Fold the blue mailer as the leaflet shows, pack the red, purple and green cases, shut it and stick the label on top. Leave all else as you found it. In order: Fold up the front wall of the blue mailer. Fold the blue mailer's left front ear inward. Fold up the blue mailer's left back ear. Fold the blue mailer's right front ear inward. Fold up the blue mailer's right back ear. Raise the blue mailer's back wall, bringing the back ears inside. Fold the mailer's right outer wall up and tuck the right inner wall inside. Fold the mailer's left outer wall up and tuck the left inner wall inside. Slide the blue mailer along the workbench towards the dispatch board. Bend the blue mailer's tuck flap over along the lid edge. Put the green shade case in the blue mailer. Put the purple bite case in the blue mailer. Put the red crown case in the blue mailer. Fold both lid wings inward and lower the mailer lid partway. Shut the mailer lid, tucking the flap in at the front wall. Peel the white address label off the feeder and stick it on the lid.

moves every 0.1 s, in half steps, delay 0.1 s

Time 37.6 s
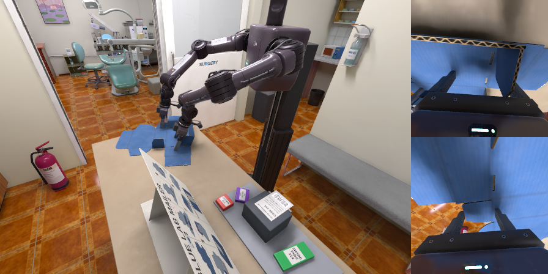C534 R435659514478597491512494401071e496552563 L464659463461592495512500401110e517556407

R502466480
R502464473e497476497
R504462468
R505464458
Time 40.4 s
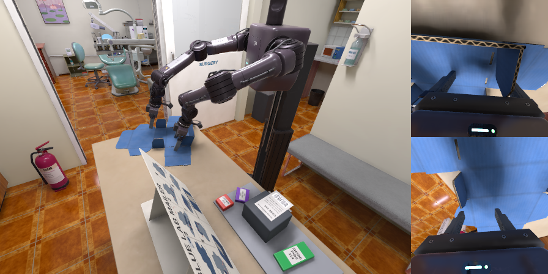C534 R423649498473596497512500401059e495550544 L464659463461592495512500401110e517556407

R497508529500500500460
R497506529500500500463
R495506528
R497504516
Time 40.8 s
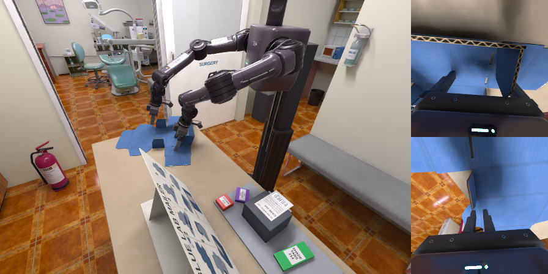C534 R422650505473596496513500401001e494550548 L464659463461592495512500401110e517556407

R500502506
hold
hold
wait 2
R498502499
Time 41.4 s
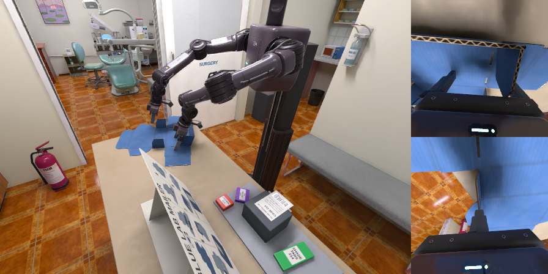C534 R422651506473596496513500401000e494550549 L464659463461592495512500401110e517556407

hold
hold
R499502502
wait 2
R514498502 L507532498
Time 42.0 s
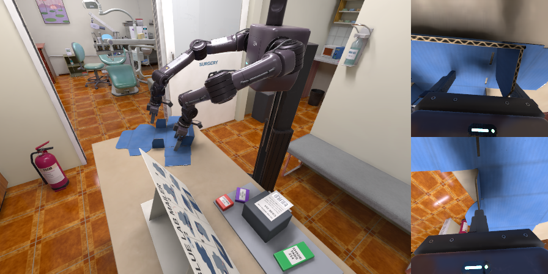C534 R422651506473596496513500401000e494550548 L464659463461592495512500401110e517556407

R527492502
R529482503 L508532496
R526474504
R530474503499500502500
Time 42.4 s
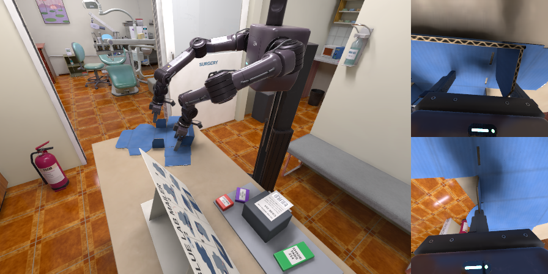C534 R427648507472596496512500401000e494546556 L464659463461592495512500401110e517556406

R535474503499500504500
R539478504499500504500e503480537
R544488506501500503500e504482528
R544496506501500503500
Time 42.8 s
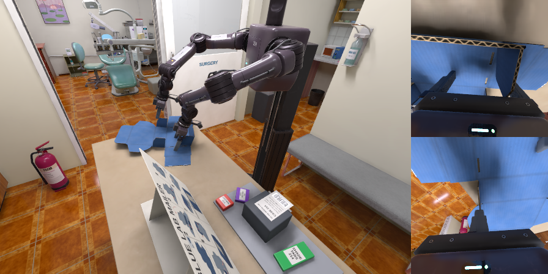C534 R433641507467594495512499401000e495541565 L464659463461592496512500401110e517556406

R547502504501500503500
R549508505499500502500
R548512507500498500500
R546518506502498501500
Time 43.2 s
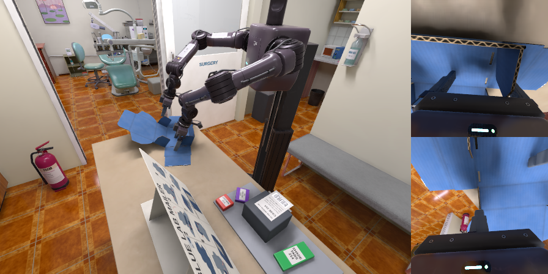C534 R442639508462592495512499401000e496540572 L464659463461592496512500401110e517556407

R542522505501500503500
R536524505499500502500e505508510
R526524504500500500500e502504501
R513520504
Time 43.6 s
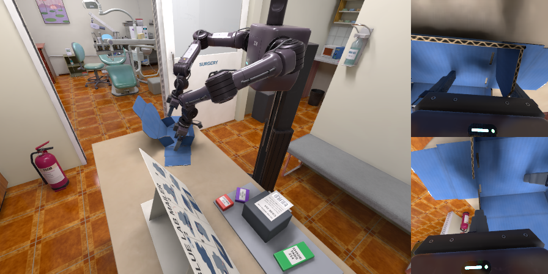C534 R450640509459591494512499401000e497540575 L464659463461592495512500401110e517556407

hold
hold
R506518502
R511524504
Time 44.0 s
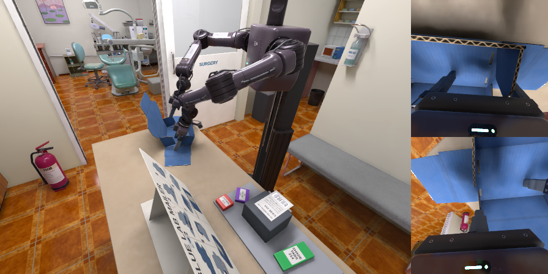C534 R452641509459591494512499401000e497540576 L464659463461592496512500401110e517556407

R513526504
R511526504502500501500
R510526503
R505524504
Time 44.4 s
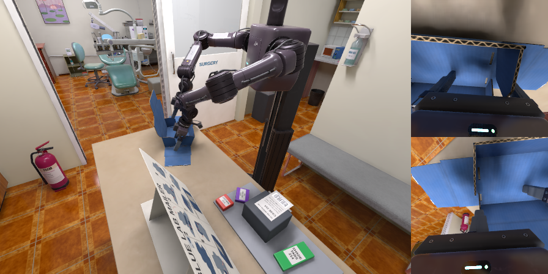C534 R455643510459591494512499401000e498541576 L464659463461592495512500401110e517556407

R501518503
hold
hold
hold
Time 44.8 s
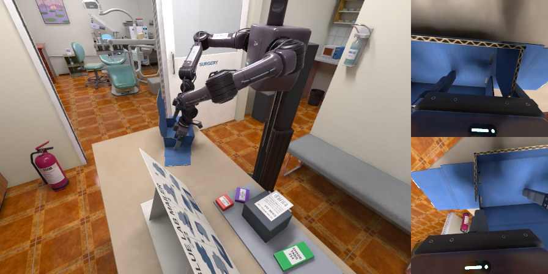C534 R457644510459591494512500401000e498542577 L464659463461592496512500401110e517556407

L505504497501500498500e497492501
L503478497499500502460
L500470487500500506460
L505476477499500508460
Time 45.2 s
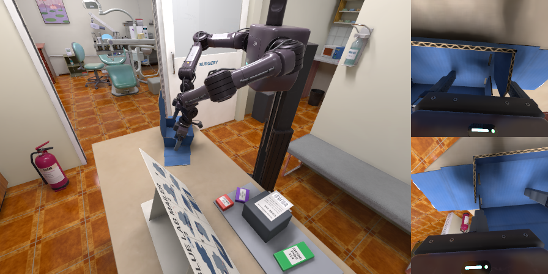C534 R455645510459591495512500401000e498542577 L463656462460592495511500401110e518553404

L515492480499500510500
L520498490498500512500
L523502493498500512460
L520504496498500512460
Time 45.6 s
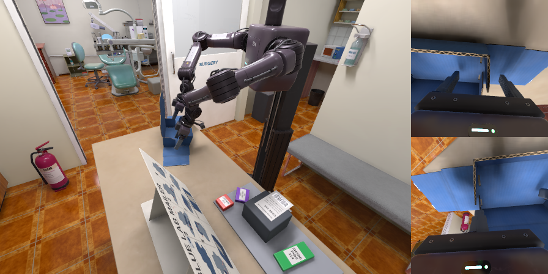C534 R455645510459591495512500401000e498542577 L467654458453588494512500401079e521553400

L512504495499500508460
L504500499501500503460
L502500501500500500460
L502502501500500500473
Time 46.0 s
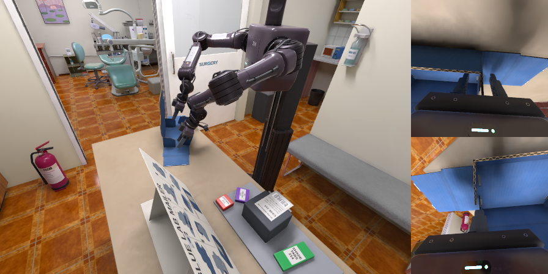C534 R455645510459591495512500401000e498542577 L469655458449586494512500401033e521553398

L500508500
L496514499
L487512500
L477508499e491500516
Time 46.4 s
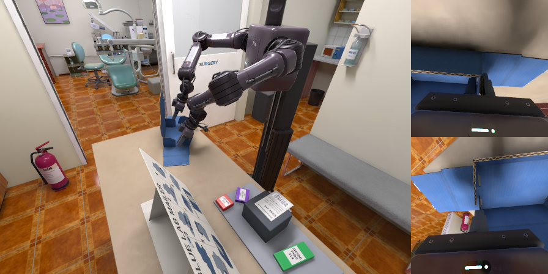C534 R455645510459591495512500401000e498542577 L468657457449586494512500401013e521554399

L473506498
L476508497
L486506498
R504508501
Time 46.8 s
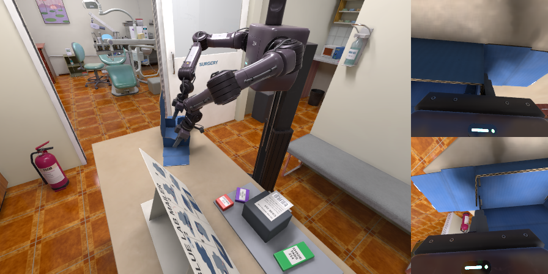C534 R456645510459591495512500401000e498542577 L462658457450586494512500401013e520554401

hold
L502502501500500500487
hold
hold
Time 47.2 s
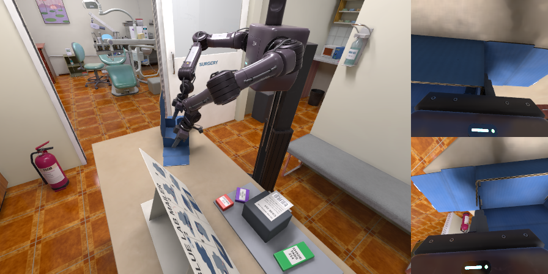C534 R456645510459591495512500401000e498542577 L462658457450586494512500401013e520554401

L502500501499500502500
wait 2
L502502501
L502508501
R503502503501500496540 L502514501
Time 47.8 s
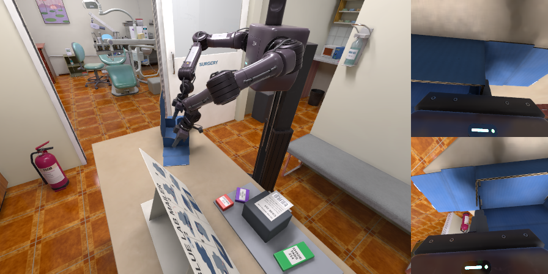C534 R456645510459591495512500401000e498542577 L462658457450586494512500401002e520554402

R497476510503500484540 L502516501
R490446518502500473540
R495446536503500470540
R503466556503500471540e508472521 L503516499e501510504
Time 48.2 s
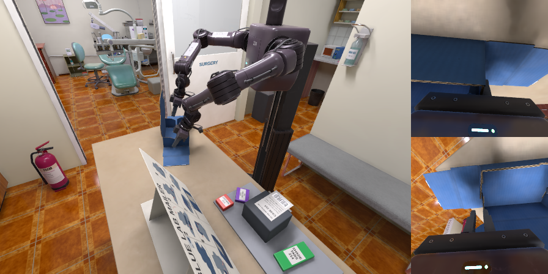C534 R455637514474597497512500401030e498537579 L462658457450586494512500401002e520554402

R510486574502500475540e515482532 Le498504506
R516504583503500478540e519494540
R514528574500500479531e514512530
R511548558497500482500e505520516
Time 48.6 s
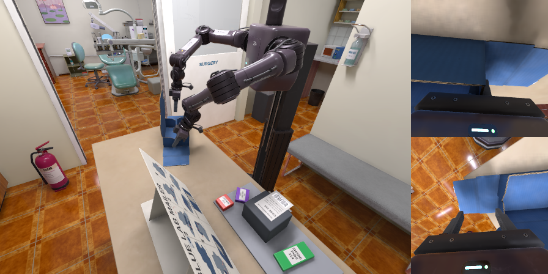C534 R457638531491600498512499401088e502536587 L462658457450586494512500401002e520554402

R508566542496500486500
R506574527495500488500
R504548514
R501514503
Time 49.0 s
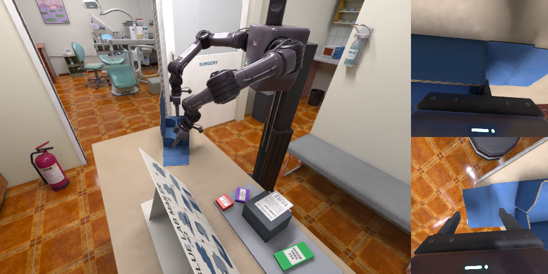C534 R459651538500600495512495401090e502542587 L462658457450586494512500401002e520554402

R501500498500500500500
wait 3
R500498500
hold
R501496498
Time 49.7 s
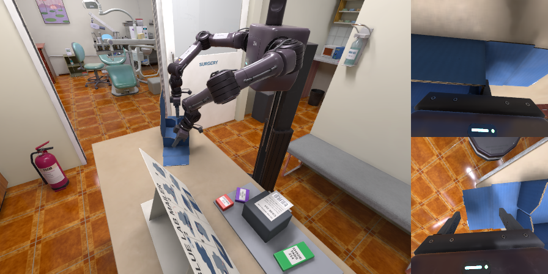C534 R459651538500600495512495401090e502542587 L462658457450586494512500401002e519554402

hold
hold
hold
R491472476501500515460
